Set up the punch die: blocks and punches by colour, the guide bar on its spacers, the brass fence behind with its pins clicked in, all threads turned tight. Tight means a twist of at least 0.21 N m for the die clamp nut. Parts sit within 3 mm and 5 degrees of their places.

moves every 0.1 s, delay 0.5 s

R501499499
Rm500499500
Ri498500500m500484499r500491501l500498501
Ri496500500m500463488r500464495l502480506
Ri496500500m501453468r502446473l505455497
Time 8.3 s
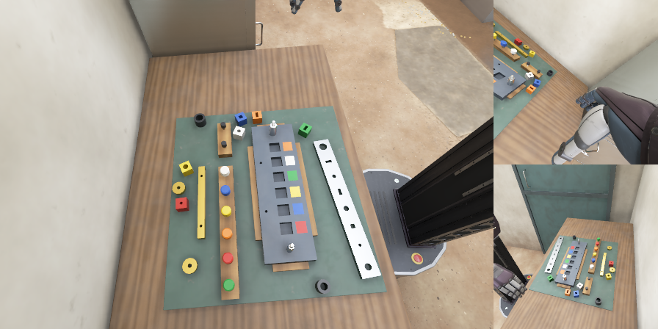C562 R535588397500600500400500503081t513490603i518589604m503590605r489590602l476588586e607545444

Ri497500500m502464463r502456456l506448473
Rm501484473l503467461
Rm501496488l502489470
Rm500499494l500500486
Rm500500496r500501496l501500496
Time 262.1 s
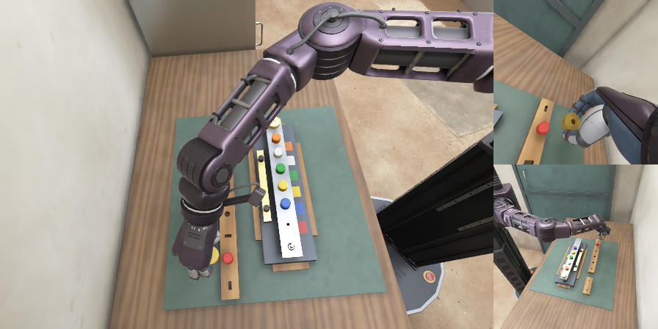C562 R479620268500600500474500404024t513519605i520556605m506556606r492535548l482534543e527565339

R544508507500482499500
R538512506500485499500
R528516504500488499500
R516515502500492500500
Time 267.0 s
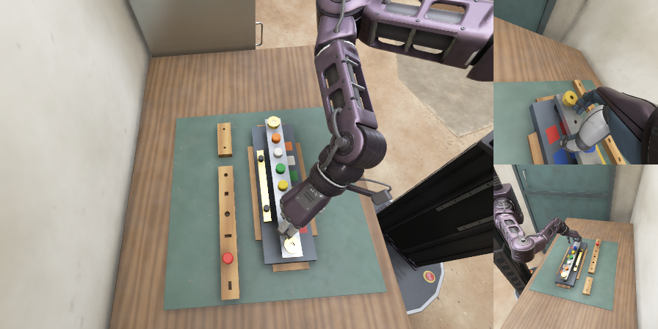C562 R521627284500600499421500439046t513510605i518568605m506569605r492534555l482533550e540571365

R493502481i500502500
R487502486m501507502
R483502492m500509502
R481502499m500510502
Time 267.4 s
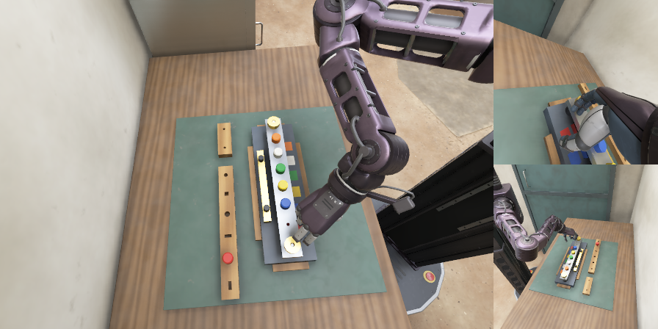C562 R528626280500600499421499438043t513510605i520565605m505566604r492534555l482533550e538572362

R482502504m499509501
R485501508
R490500510m497499500e503492508
R493499509m498497500e504494509
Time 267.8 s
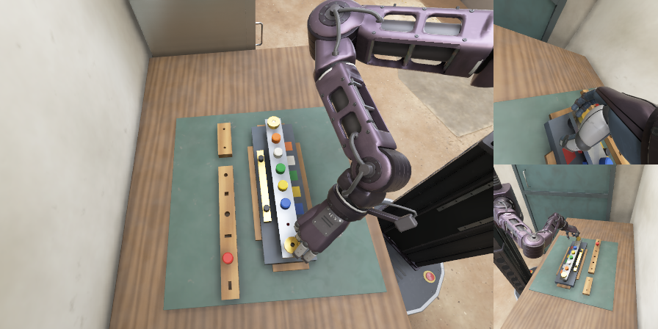C562 R525626273500600499422500438043t513510605i520568605m506564605r492534555l482533550e534574356

R494499511m499496499e505495510
R497500514i498496500m500496499
R501500516
R508500516i498493500
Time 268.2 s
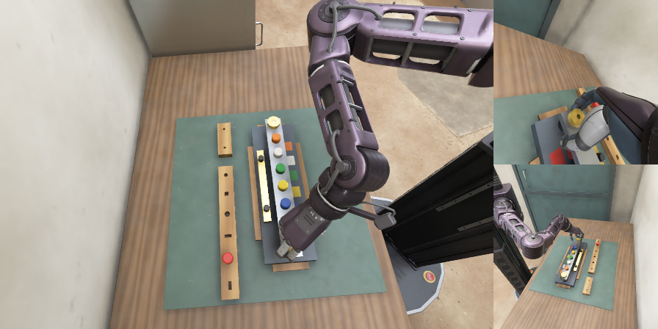C562 R519627275501600499422500438049t513510605i521569605m506574606r492534555l482533550e535574357

R514500513i499491500
R519500507i500490500
R521500501i501491500
R521500495i501495500
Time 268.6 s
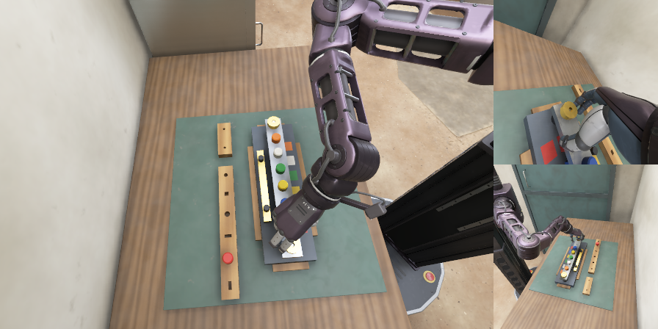C562 R517627279500600499421500438049t513510605i521574605m505570605r492534555l482533550e537571361

R517500489i501501500
R513500485i501504500
R508501481m501500500
R501502479i500503500
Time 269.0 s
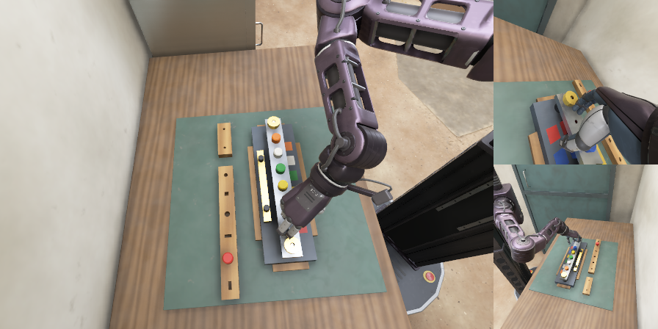C562 R521627284500600499421500439045t513510605i518566605m505569605r492534555l482533550e540571365

R493502481m502504501
R487502485i500501500m501507502
R483502492m501509502
R481501499m500509502
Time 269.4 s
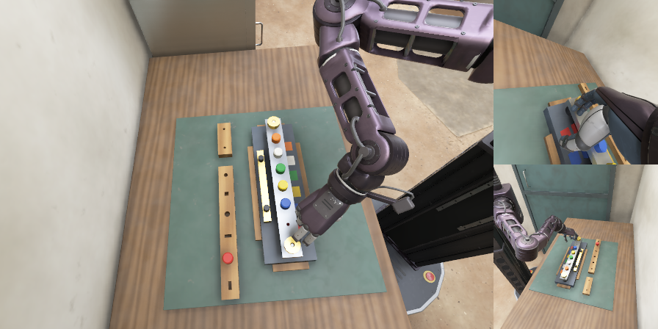C562 R528627280500600499421499438044t513510605i520566605m504566604r492534555l482533550e538572362

R482501504m499507501
R486501508
R490500510m497499500
R493499509m498498500
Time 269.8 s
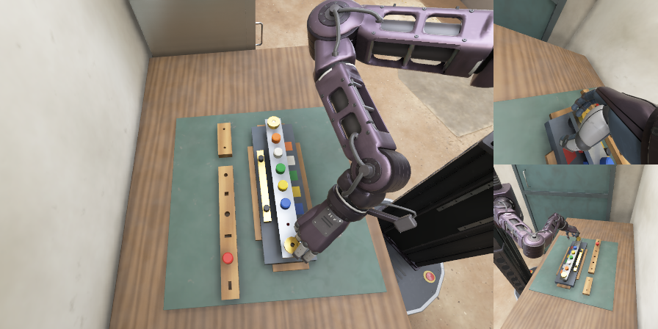C562 R525627273500600499422500438044t513510605i520568605m507565605r492534555l482533550e534574355

R494499511m499497500
R497500514i499496500m500496499
R501500516i498494500
R507500516i498492500
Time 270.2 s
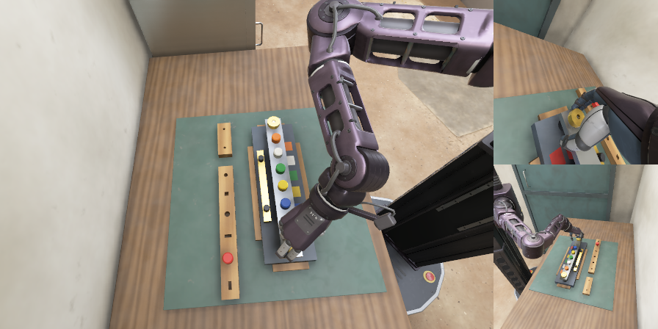C562 R519627275501600499422500438049t513510605i520570605m506574606r492534555l482533550e535573357

R513500513i499491500
R519500508i500490500
R521500501i501491500
R522500494i501494500
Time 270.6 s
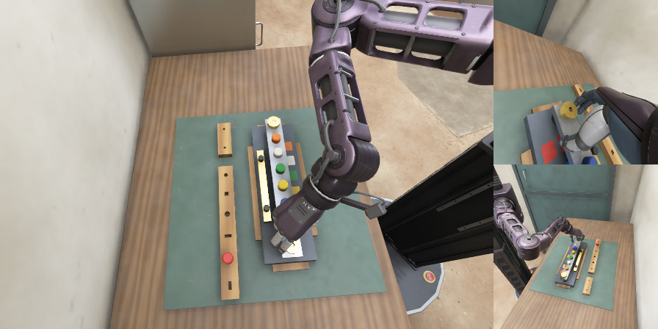C562 R517627279500600499422500438050t513510605i521574605m505570606r492534555l482533550e537572361

R518500489i501500500
R513500485i501504500e491501484
R507501482i501505500e490502481
R500501479
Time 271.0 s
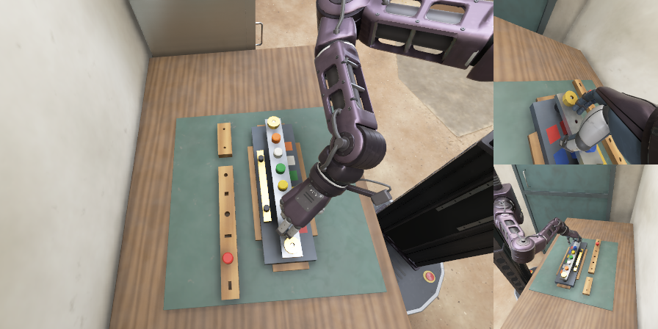C562 R521627284500600499421500439045t513510605i518566605m505569605r492534555l482533550e540571366

R493502480i500502500m502504501
R487502485m501507502
R483502492m501509502
R481502499m500509502
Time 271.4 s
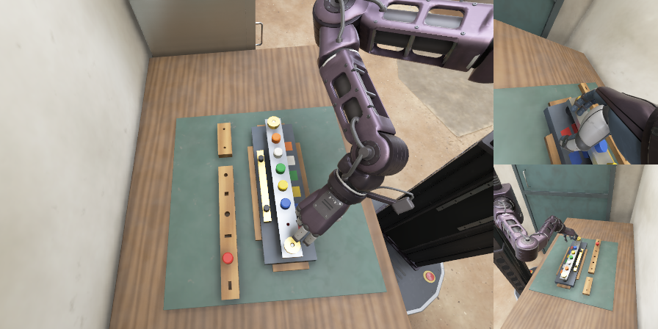C562 R528627280500600499421499438043t513510605i520566605m504566605r492534555l482533550e538573362

R483501504m499507501
R486500508m498503500
R491500508m497499500
Rm498498500
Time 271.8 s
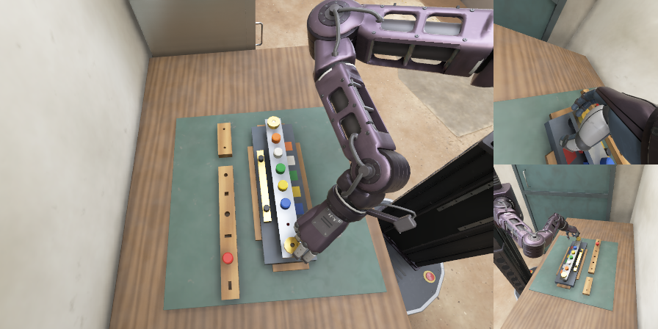C562 R525627273500600499422499438044t513510605i520569605m507565605r492534555l482533550e534574355

Ri499498500m499496499
Rm500496499
Ri499497500m500496499
R500499501i498497500m500496499
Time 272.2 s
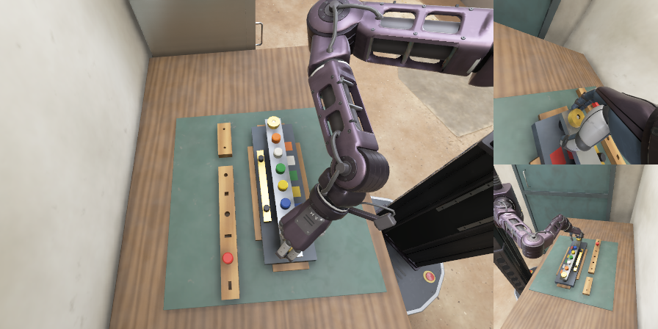C562 R519628275501600499422500438049t513510605i520570605m506574606r492534555l482533550e535573357

R498499505m500495499
R496499509i498496500
R497500513m500496500
R500500515i499494500m500499500
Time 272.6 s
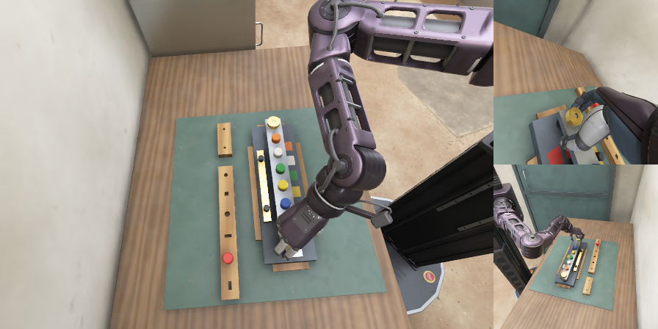C562 R518628275500600499422500438049t513510605i521570605m505572605r492534555l482533550e535573357

R505500516i499492500m500501501
R511500514
R517499510i500490500m500502500
R520499504
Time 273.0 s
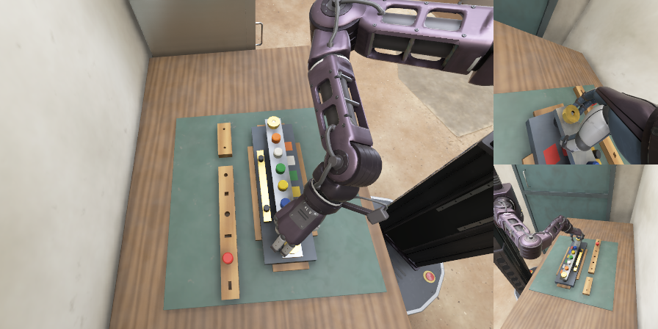C562 R517627277500600499422500438047t513510605i520572605m505567605r492534555l482533550e536572359

R521499497
R519500492i501502500
R515500487i501505500
R510500483
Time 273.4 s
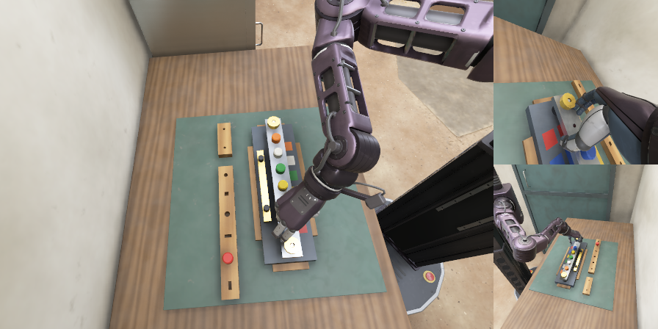C562 R519628283500600499421500439046t513510605i518569605m505568605r492534555l482533550e539571364

R504501480m501501501
R497502479m501503501
R490502483e493500485
R484502488m501508502
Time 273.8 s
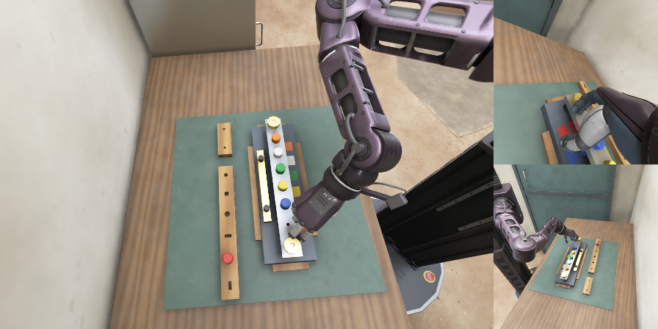C562 R526627282500600499421500438044t513510605i519564605m504568605r492534555l482533550e539572364

R481502496m500509502
R482501502m500508501
R484500507m499505500
R488500509m498500500
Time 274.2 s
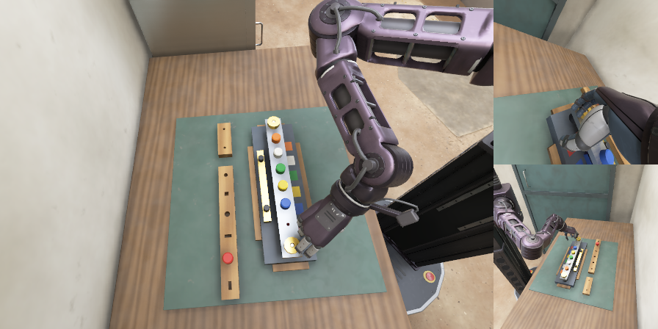C562 R527627275500600499421499438043t513510605i520568605m505563604r492534555l482533550e535575357

R492500510m498498500
R494499510m499496500
R495500513
R498500515i498495500m500497499
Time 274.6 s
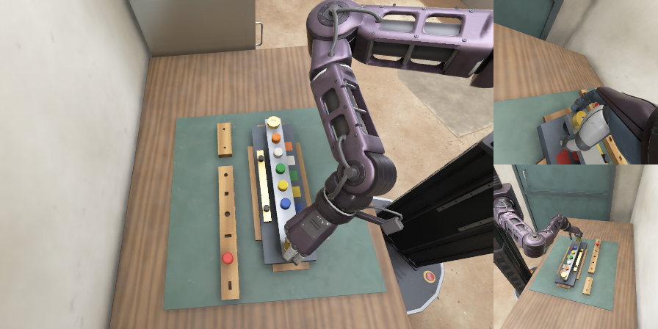C562 R521628273500600499422500438048t513510605i520568605m507574606r492534555l482533550e534574355

R505500516i498493500
R511500515i498492500
R517500510i500490500
R521499504i501490500
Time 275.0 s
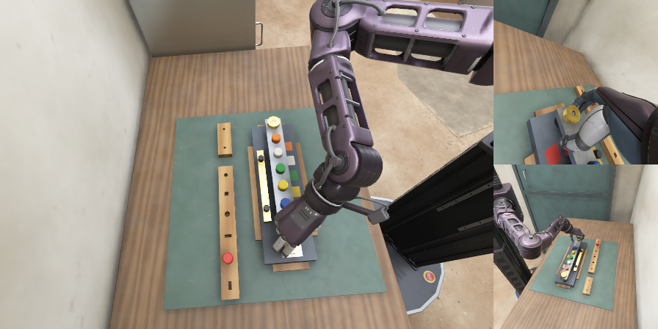C562 R517628277500600499422500438049t513510605i521573605m505571606r492534555l482533550e536573359

R522499497
R519500491
R514500487i501503500
R510501483i500505500
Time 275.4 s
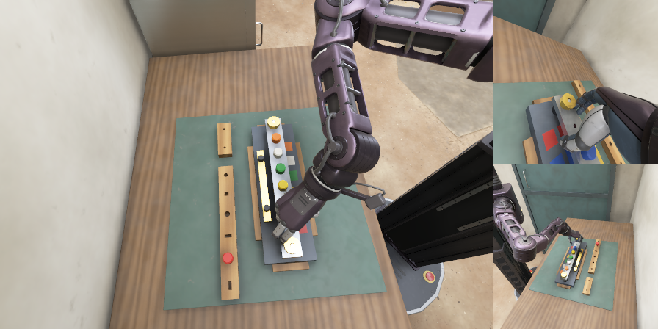C562 R519628283500600499421500439048t513510605i518572605m505569605r492534555l482533550e539571364

R504501480
R497502479i500502500m501503501e490502480
R490502483m501506502
R484502489m501508502
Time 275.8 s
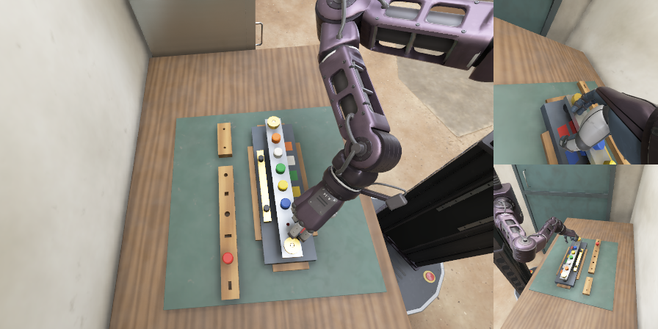C562 R526628282500600499421499438043t513510605i519564605m505568605r492534555l482533550e539572364

R481502496m500511503
R480502501501500500500m500515503
R480503502501494500500m498518503
R480504500501487500500m497521503
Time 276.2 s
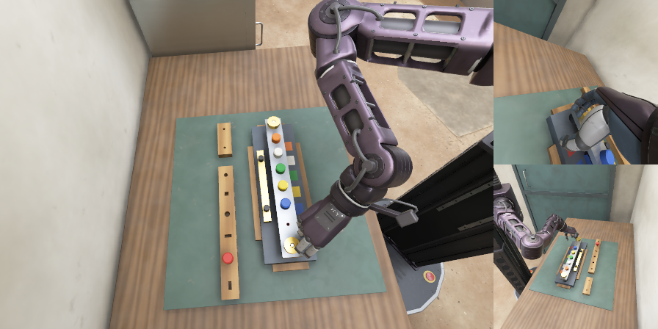C562 R527627275500600499421499438042t513510605i520568605m505562604r492534555l482533550e535574357

R478504501500482500500m496524503
R476506504501480500500m496525503
R488503502500472500500m498504500
R499498500500463501500m501492500
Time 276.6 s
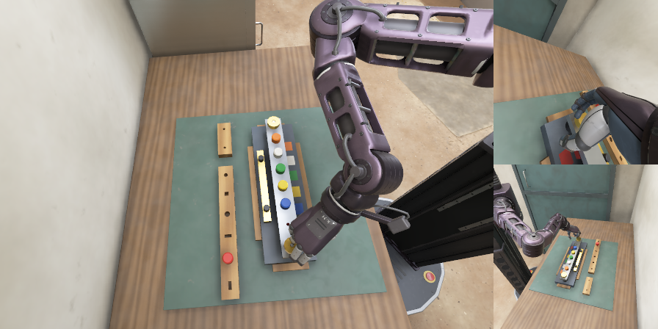C562 R523627272500600499423500436040t513510605i520568605m508557603r492534555l482533550e534574355

R503497498500458501500m501489500
R500499499500456500500m501492499
R499500499499455500500
R500499498499456500500
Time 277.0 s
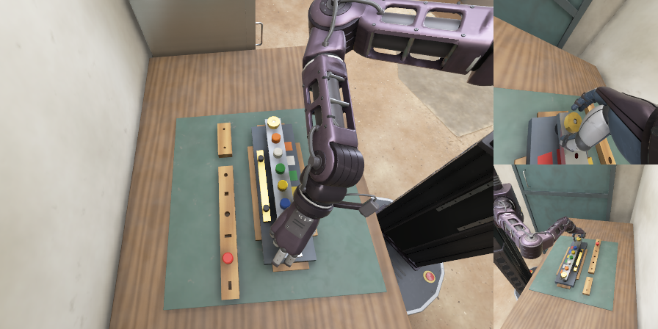C562 R515628273501600500444501417052t513510605i520568605m504580606r492534555l482533550e535572358

R502498498499470500500
R503498498499487500500
R502499500
hold
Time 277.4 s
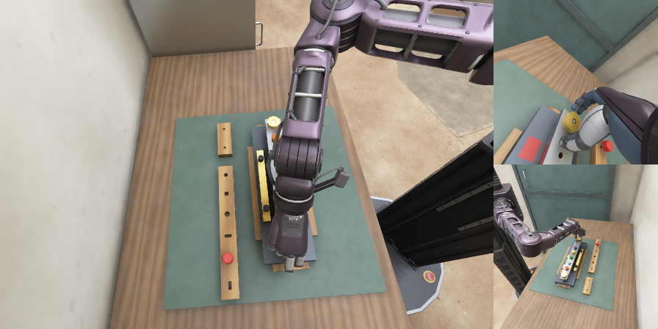C562 R515628273500600501499501400046t513510605i520568605m505570605r492534555l482533550e535570358

hold
hold
hold
R501501499
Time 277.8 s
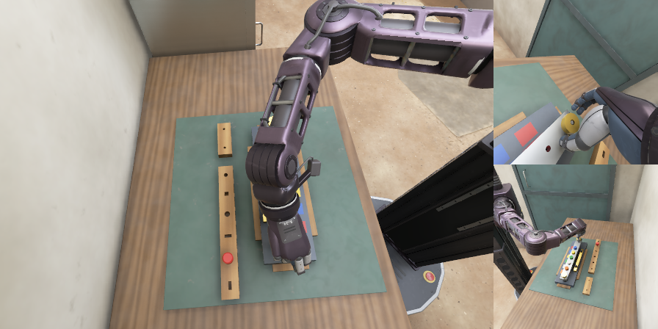C562 R516628273500600499533499406046t513510605i520568605m505569605r492534555l482533550e532571353

Re499498498
hold
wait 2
R501500501501500501500t500502500i500498500m500499500
R501500502t501512498i500494499m500494499r500500499l500500498
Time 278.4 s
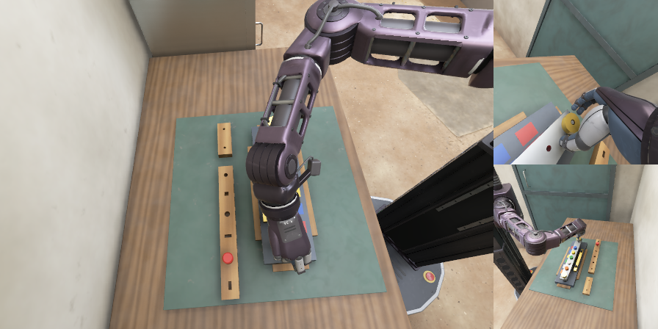C562 R515628273500600499533499406046t513510605i520568605m505569605r492534555l482533550e532572353

R502500501501500500500t500504500i500495500m500495500r500500501l500500499
Rt500504500i500495500m500496500
Rt499502501i500496501m500496501r500500501l500500501
Ri500496500m500496500
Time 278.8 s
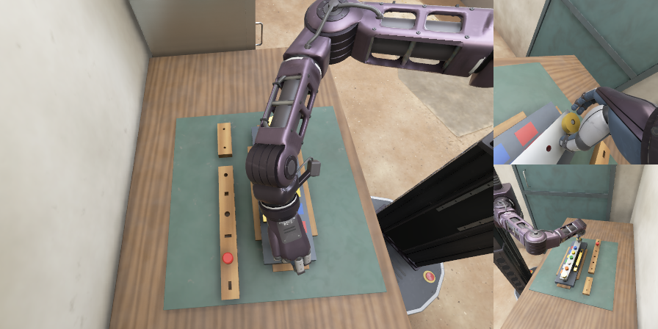C562 R515628273500600499533499406046t513510605i520568605m505569605r492534555l482533550e532571353

Rt500504500i500495500m500495500
Rt500505500i500494500m500495500
Rt500506500m500495500
Rt500506498i500497499m500498499
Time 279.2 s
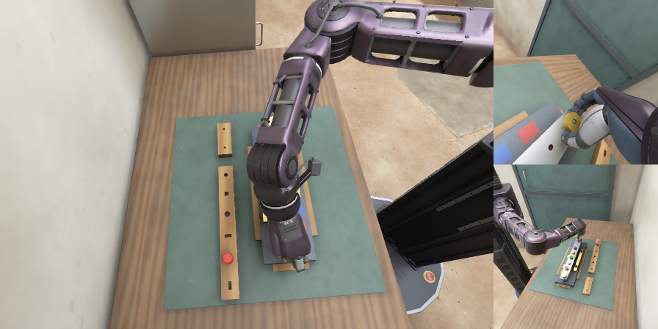C562 R516628273500600500533500406034t513516604i520562605m505564605r492534556l482533549e532571353

Rt502519494i499492497m500493497r500500498l500500498
Rt503530488i498486495m499487494
Rt504533486i498484495m499485494r500500497l501500498
R501499499500503501500t503532486i497483494m500484493l501501498
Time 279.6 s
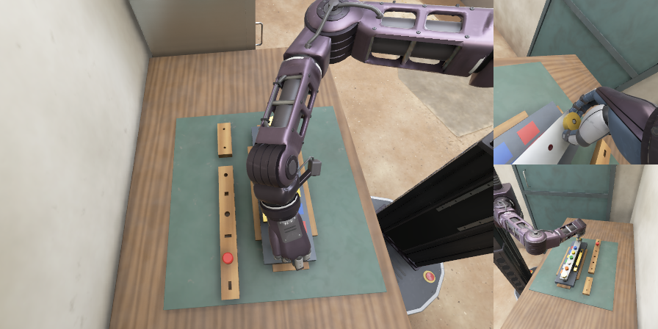C562 R516628273500600500533500406026t513520605i520558606m505559605r492534556l482533550e532571353

R501499499501520501500r500500498
R501499500500534500500m500484494r500500498l500500498
R501499500499527500500t505532486r500500498l500500498
R499499499499513500500
R498499499t511531486i498485495m498482492r500500498l500500498
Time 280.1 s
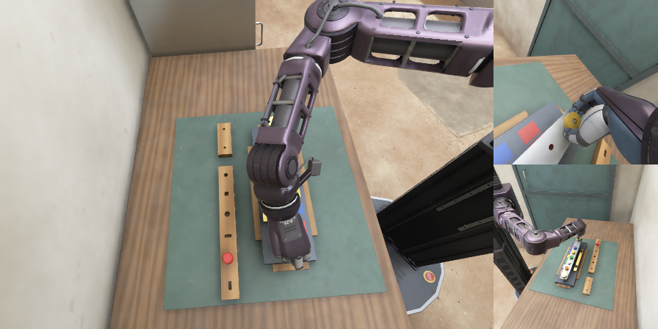C562 R516628273500600500533500406022t513522604i520557605m504558605r492534554l482533548e532571353

hold
Rt512532486r500500498l500500498
R498499499500509501500
R498499500501524501500
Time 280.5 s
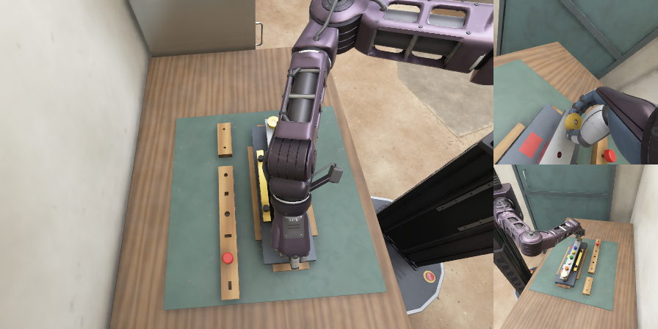C562 R517628273500600501501501400022t507523604i520555605m506559605r492534551l482534546e534569357

R497499500500527500500t512532485r499501499l500501499
R497499500500517500500
hold
R497499500500502501500
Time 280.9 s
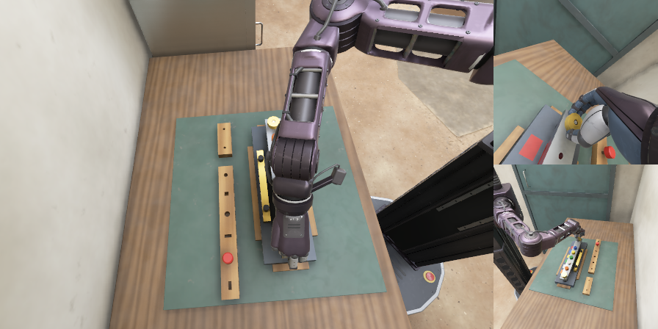C562 R516628273500600500499500400021t508523604i521554605m506559605r492534549l482534544e535569358

Rt513532486m499480492r500501499
hold
R497499500500503500500
R497499500500513500500
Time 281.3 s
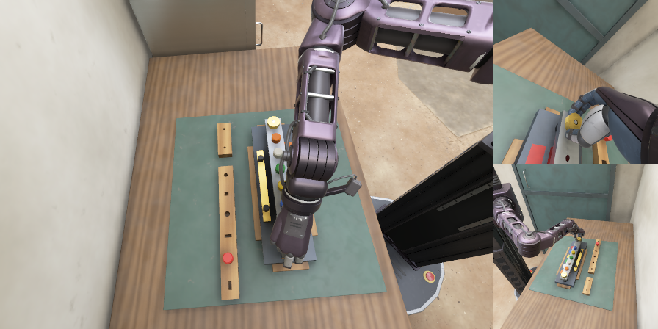C562 R517628273500600500473501404021t509523604i521554605m506560605r491535548l482535543e535569359

R496499500500522501500t513532485m497480491r500501500
R496499501500519501500e500500499
Re499496498
hold
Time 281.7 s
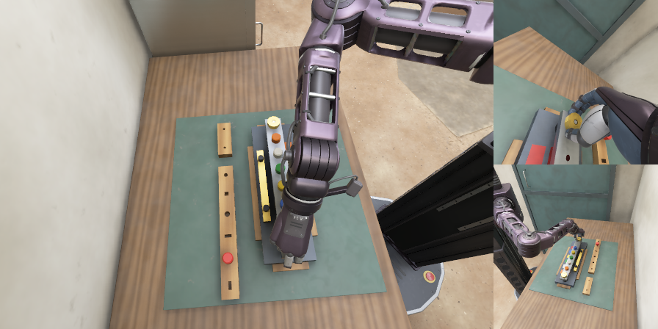C562 R516628273500600500472500404022t510523604i522554605m507560605r491535547l482535542e535569359

hold
hold
R495499501501511500500t513533485
R495499502501518500500
